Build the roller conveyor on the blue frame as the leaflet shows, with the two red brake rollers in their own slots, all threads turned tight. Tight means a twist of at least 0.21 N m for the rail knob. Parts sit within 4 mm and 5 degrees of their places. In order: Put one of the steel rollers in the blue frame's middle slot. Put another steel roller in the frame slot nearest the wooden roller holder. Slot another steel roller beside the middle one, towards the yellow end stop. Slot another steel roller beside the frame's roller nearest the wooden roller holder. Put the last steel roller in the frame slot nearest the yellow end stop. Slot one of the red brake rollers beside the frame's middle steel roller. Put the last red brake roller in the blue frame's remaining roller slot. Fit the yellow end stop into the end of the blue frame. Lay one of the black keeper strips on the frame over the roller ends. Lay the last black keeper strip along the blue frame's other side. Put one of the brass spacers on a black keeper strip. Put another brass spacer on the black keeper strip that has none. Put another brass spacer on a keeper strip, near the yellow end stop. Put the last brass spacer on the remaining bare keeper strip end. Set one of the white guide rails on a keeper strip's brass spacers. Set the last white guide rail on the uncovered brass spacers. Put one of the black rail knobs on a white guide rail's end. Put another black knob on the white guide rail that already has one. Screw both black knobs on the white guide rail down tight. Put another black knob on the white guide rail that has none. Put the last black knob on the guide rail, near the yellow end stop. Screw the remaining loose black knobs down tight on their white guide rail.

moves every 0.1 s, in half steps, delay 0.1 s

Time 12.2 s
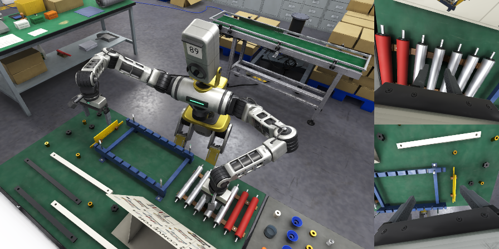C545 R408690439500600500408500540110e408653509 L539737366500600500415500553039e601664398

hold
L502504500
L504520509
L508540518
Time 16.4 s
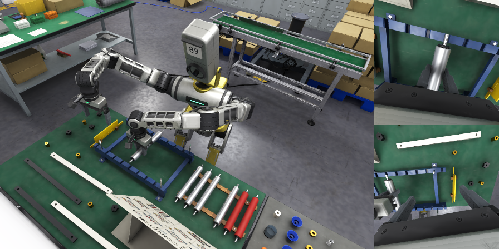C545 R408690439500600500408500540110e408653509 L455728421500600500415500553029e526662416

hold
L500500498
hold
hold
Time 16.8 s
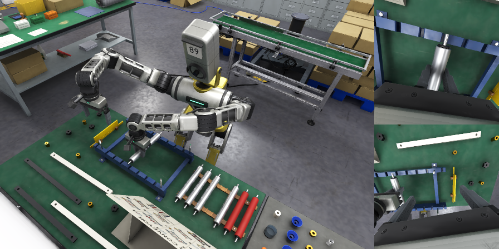C545 R408690439500600500408500540110e408653509 L454730421500600499415500553029e525663416

hold
L500514500502500498500
L500528500502498498500
L500530500
L502524500
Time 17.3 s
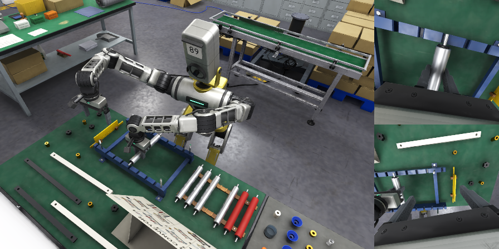C545 R408690439500600500408500540110e408653509 L454733421500600500415500553029e525665416

L502526500
L500526500
L500516500
hold
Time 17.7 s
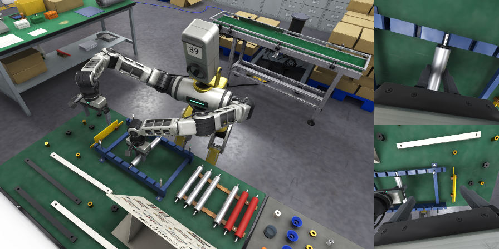C545 R408691439500600500408500540110e408653509 L454739421500600500415500553029e524668415

hold
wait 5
L502500498500500500510
hold
hold
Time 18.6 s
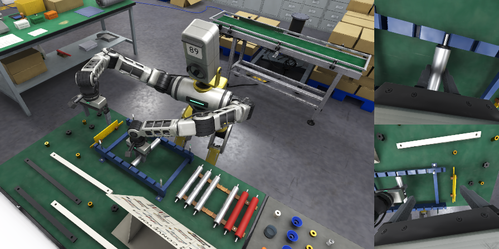C545 R408690439500600500408500540110e408653509 L454740421500600500415500553039e524668415

hold
L500478500
L502440500
L526428483
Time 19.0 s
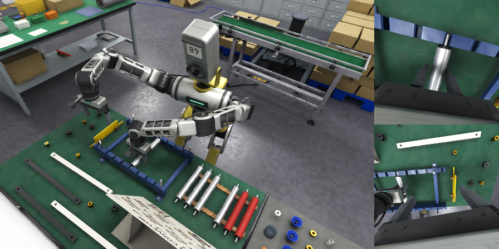C545 R408691439500600500408500540110e408653509 L454736421500600500415500553039e525665415

L565448459
L596474440
L608494432
L610506431e603482452
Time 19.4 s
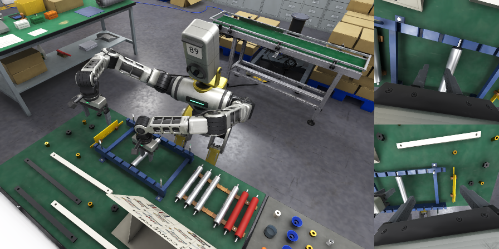C545 R408690439500600500408500540110e408653509 L469726412500600500415500553039e543658405

L608514430e603490460
L608516432e602498468
L608518432e602504474
L608516432
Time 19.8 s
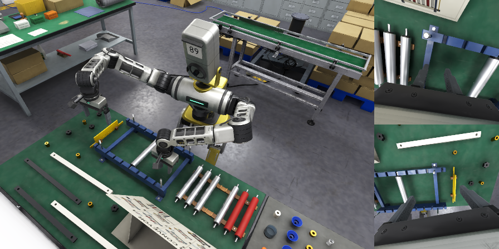C545 R408691439500600500408500540110e408653509 L489729399500600500415500553039e559656399

L608516432
L608516432500502500500
L608516432
L598520438
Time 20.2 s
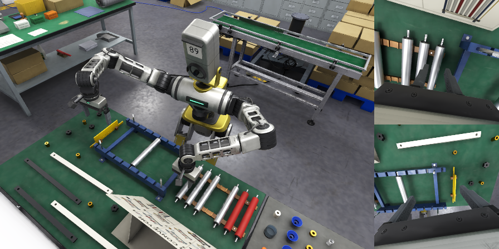C545 R408690439500600500408500540110e408653509 L515733382499600500415499553039e586660395

L578526452
L550524468e532510505
L522512486
hold
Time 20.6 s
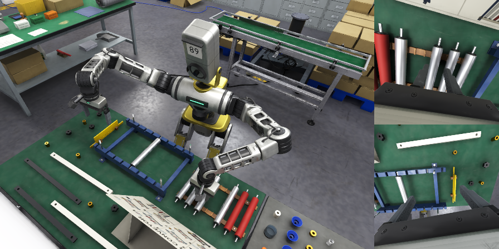C545 R408691439500600500408500540110e408653509 L529738373499600500415499553039e595663396

L498498500
hold
L501510504
L505530513498498498500
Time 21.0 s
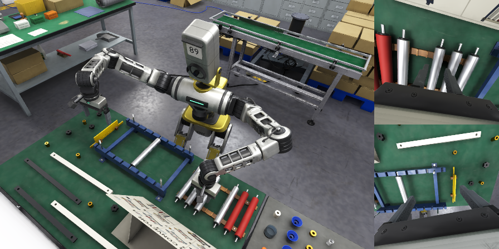C545 R408690439500600500408500540110e408653509 L529737373500600500415500553039e595663396

L507550514
L505560507
L502552502
L498528500
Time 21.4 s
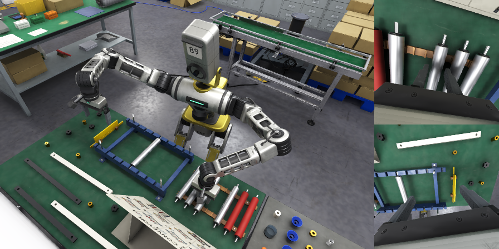C545 R408690439500600500408500540110e408653509 L530748375501600500415501553039e594668395

hold
hold
L502500500500500500461
hold
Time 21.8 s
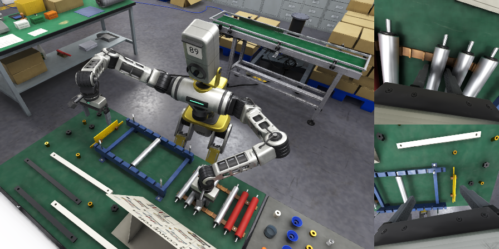C545 R408690439500600500408500540110e408653509 L530750375501600499415501553039e594668395

L500500500
hold
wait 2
R533514483500500500460 L500466500
R565528466500502500460 L507432497
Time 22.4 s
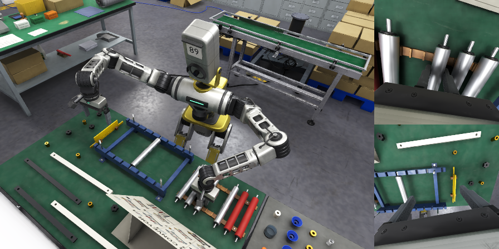C545 R408690439500600500408500540110e408653509 L530750375501600500415501553029e594668395

R588538454500504500460 L533416489
R597542450500504500468e518476447 L563422484
R602542447500504500500e524474438 L586438481
R602540447498504500500e530478433 L599452479
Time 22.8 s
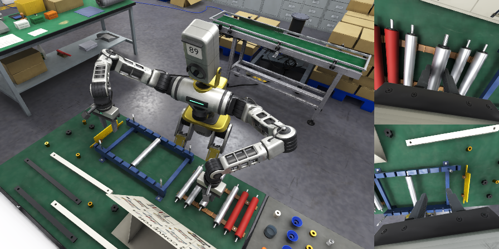C545 R427699428499600501409499542039e412648496 L539733372500600499415501553029e607662401

R602542447498504498500e533484427 L601456482
R602540447498506498500e540484423 L596448485
R602538447498506500500 L582430490
R602538447498506500500 L567418495
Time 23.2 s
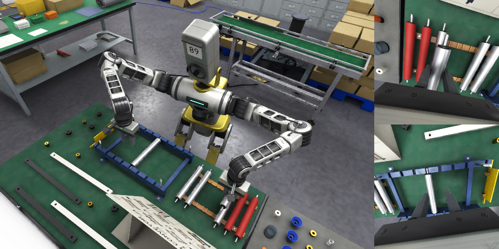C545 R449708417500600500411500546039e420645480 L560723368500600499415501553029e621664409

R602538447 L552426497
R602538447500504500500 L542448497e518492520
R604538448500506500500 L523472499
R604538448498506498500 L508490500
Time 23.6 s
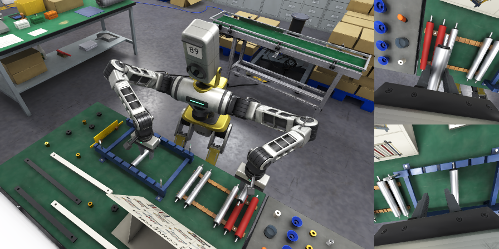C545 R471716405499600501413499548039e434646462 L571709367500600499415501553029e626663414

R603538445498506498500
R601538445498504500500
R601538445498504500500
R601538445e598538446
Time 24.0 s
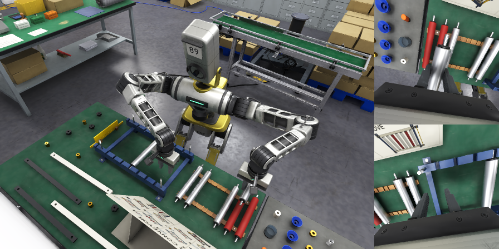C545 R493724394500600501414499552039e452653447 L571709367501600499415501553029e626663414

R601540445498502500500 L500498500502500500500
R596542448 L500498500
R580542456
R557538468e565562478
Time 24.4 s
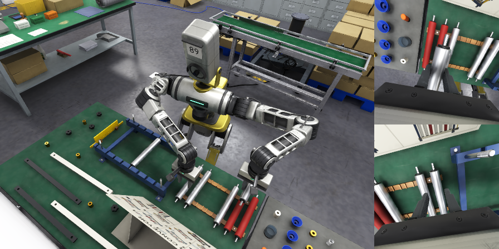C545 R514733383500600501415500553039e473664438 L571709367500600500415500553029e625663414

R529524482e531540489
Re507514495
R498500498
hold
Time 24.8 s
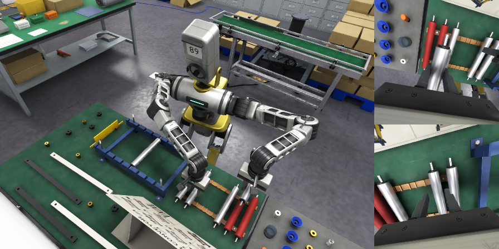C545 R519737379500600500415500553039e477669437 L571709367500600500415500553029e625663414

R500504500
R503522505500502500500
R506544512e493524494
R504558509e492540492
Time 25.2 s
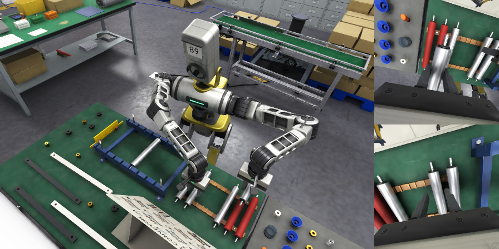C545 R520741380500600500416500554039e476672436 L571709367500600500415500553029e625663414

R501558504
R500538500
R500516500
R500504500
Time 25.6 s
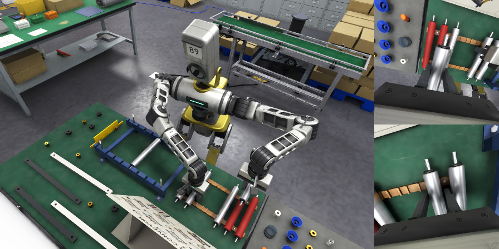C545 R520750381500600500416500554039e476677435 L571709367500600500415500553029e625663414

hold
R500500500500500500461
hold
hold
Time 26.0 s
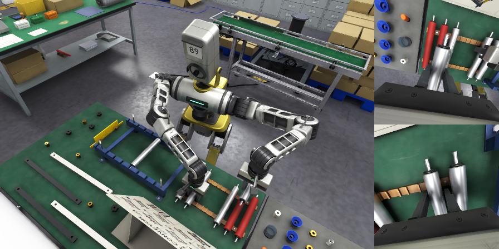C545 R520751381500600500416500554029e476678435 L571709367500600500415500553029e625663414

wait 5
R500498502
hold
hold
hold
R500460500
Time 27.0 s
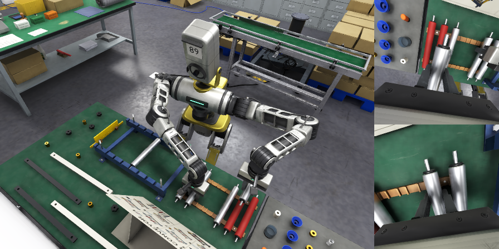C545 R520751381500600500416500554029e476677435 L571709367500600500415500553029e625663414

R500420502 L495498505
R492392506 L467496519
R484384517 L433496534
R465386529 L406492542
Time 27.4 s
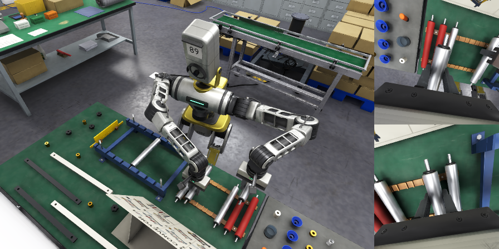C545 R519734382500600499416500554029e472666438 L566709370500600500415500553029e623661412

R449402544 L393488546e440458474
R429426558 L390488543e430456474
R415448567 L388490540e422460474
R401468566 L388496542e417466475
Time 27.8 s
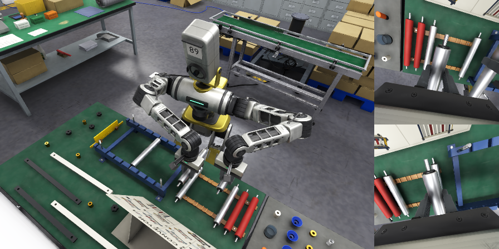C545 R507715392500600499416501554029e454652446 L544707379501600500415501553029e608652406

R394482562 L389500545e413470478
R387494554 L391506545e410476482
R384502550502500500500 L389510547e405482487
R385512548 L389512545e399486492
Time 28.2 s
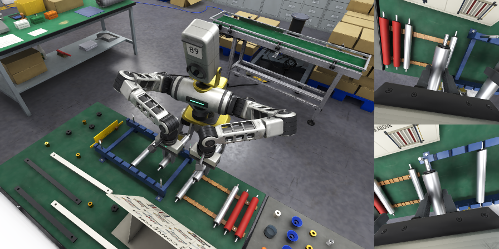C545 R484711405500600499416501553029e433649460 L520708389501600500415501553029e588647402

R387516548 L389512545e396492497
R392522553 L390514541e395498501
R395528558 L393522537e396508505
R401538564 L410548527e409522502
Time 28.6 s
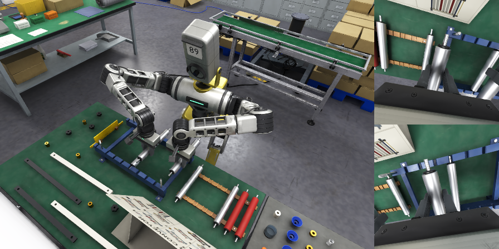C545 R463715414500600499415500553029e420652472 L500711397501600500415501553029e571646402

R412548562 L432574518e429536496
R438558546 L468582505e461536491
R463560527 L497572497
R485538511 L507542495
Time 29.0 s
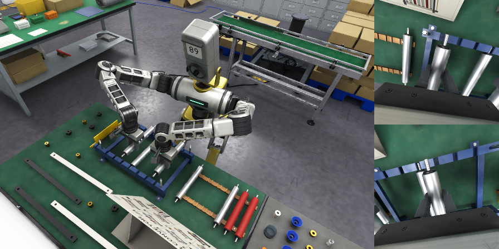C545 R444727427500600499415500553029e407661489 L485726402501600500415501553029e555653402

hold
R500498502
hold
R500500500 L502500498
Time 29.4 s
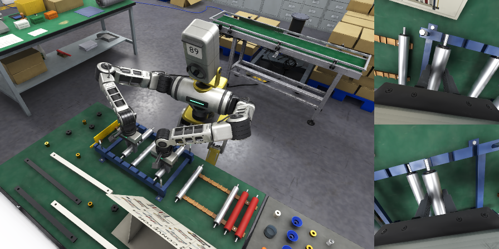C545 R443730428500600500416500553029e407662490 L486730402500600500415500553029e555654401

R498514498 L502514498502502500500
R497526497 L502528498
R498530500e502504492 L500530500
R500526502 L500524502
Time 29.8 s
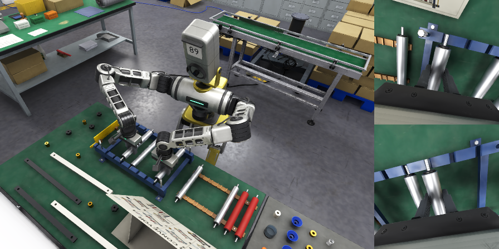C545 R443735428500600500416500554029e407663489 L486734401500600501415500553029e554657400

R500524500 L500524500
R500526500 L500526500
R500516500 L500518500
L502508498
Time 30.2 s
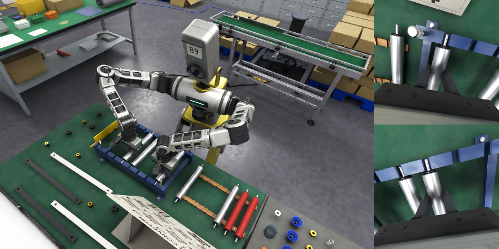C545 R443740428500600500416500554029e407665487 L486739401500600501415499553029e553659399

hold
R500500502502500500500
hold
R500500502500500500510 L502500498500502500510
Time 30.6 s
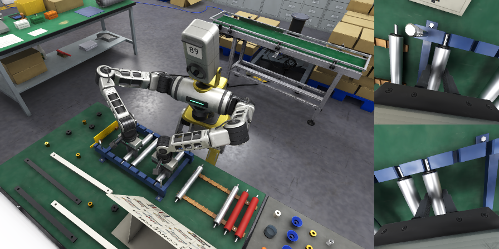C545 R443740428500600500416500554029e407665487 L486739401500600501415499553029e553659399

hold
hold
hold
R500494500 L500492500
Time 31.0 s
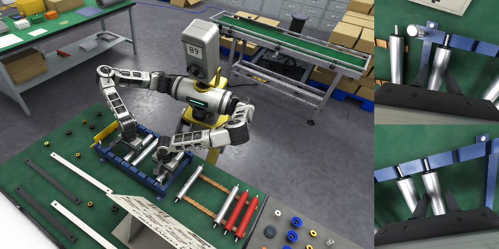C545 R443740428500600500416500554039e407665487 L486740401500600501415499553039e554659399

R500464500 L502458500
R505434495 L510426494
R534430477 L545432471
R568446454 L584458445
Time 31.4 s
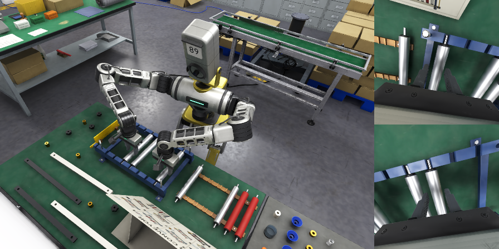C545 R445729426500600499416500554039e408661487 L490728399500600500415499553039e560654400

R591468441e554464414 L608484432e601490490
R598484438e564472408 L610498431
R598494438e569484411 L610506433
R600498437e572494416 L612512433
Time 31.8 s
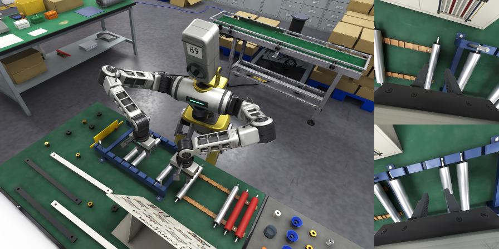C545 R465724413500600500416500554039e421655468 L513726384499600501416499553039e582654398

R600502439e578500419 L612516431498500498500
R602504441e583506424 L608518432
R600514441e588514430 L606522430
R598522440e590522436 L604528431
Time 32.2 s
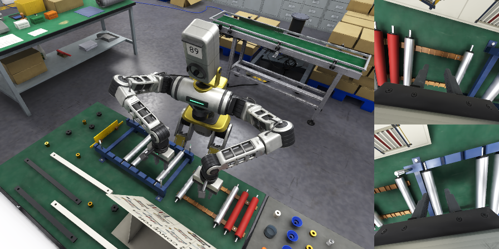C545 R487725400500600500416500554039e439656451 L536730369500600500416500554039e599659399

R595534442500498500500 L587536444e552544506
R589542444 L563538459e538544503
R570546454 L534526477
R548544468
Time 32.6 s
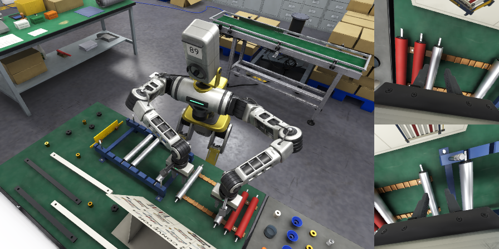C545 R506734388500600501415499553039e458664440 L550737359500600500416500554039e608667400

R522528483
hold
R500500498
hold
hold
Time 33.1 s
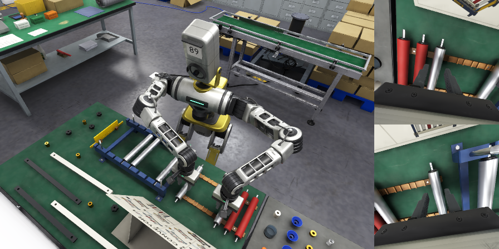C545 R509737386500600500415499553039e462667438 L550737360500600500416500554039e608667400

hold
R503522507498500500500 L504522509500498502500
R505546513 L507544516
R504560511 L508558512500498500500
R502558502 L503558503
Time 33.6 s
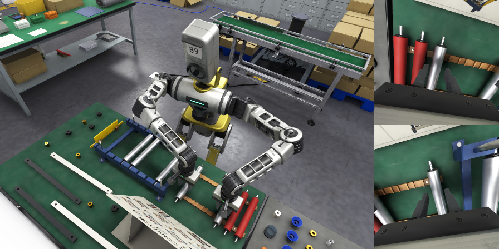C545 R510743388500600499415500553039e461670438 L551743362499600500415500553039e609670400

R500540500 L500540500
R500516500 L500516500
R500502500 L500502500
hold
